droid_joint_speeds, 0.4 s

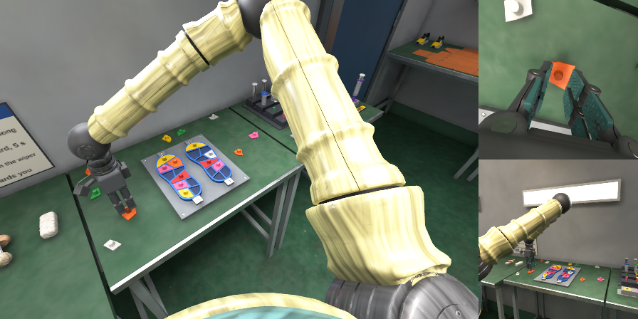R joints 119 20 52 109 -70 -57 -22, 658 18 913, -1 0 -100, 99 11 -1, 28. Torso joints 629. Base. Camera 119 -45 1482, 61 -39 -68, -54 -84 0

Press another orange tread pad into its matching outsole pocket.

[-0.08, -0.02, -0.04, -0.01, -0.08, 0.06, 0.04, 0.85, 0.000, 0.000, 0.000, 0.000]
